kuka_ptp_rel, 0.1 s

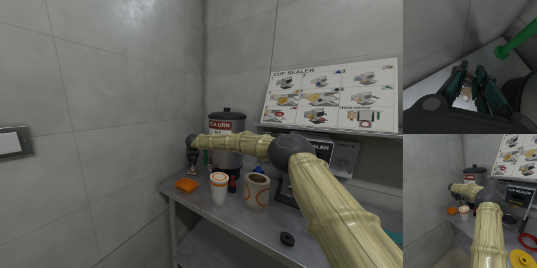R joints 116 -1 61 62 99 52 49, 995 215 87, 59 16 -79, 26 -96 1, 19. Torso joints 395. Base. Camera 142 15 477, 96 16 -22, 16 -99 0

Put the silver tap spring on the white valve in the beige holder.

PTP_REL {A1 -0.05, A2 0.03, A3 -0.11, A4 0.19, A5 -0.14, A6 -0.15, A7 0.22}
GRIP(14.5)
